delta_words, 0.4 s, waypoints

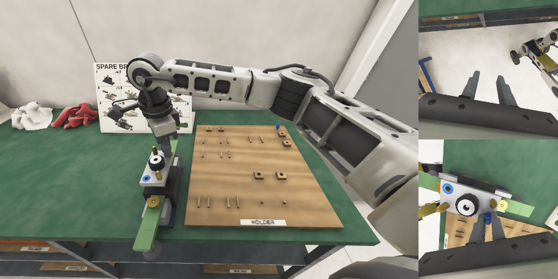R -118 309 320, 0 100 0, -48 0 87, 13. L -495 280 1, 0 100 -1, 95 -1 -31, 36. Base. Head -20 40. Camera 1258, 0 65 76, 100 0 0

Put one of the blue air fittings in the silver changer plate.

R up 1 tipaway 0 open 11 B500500500
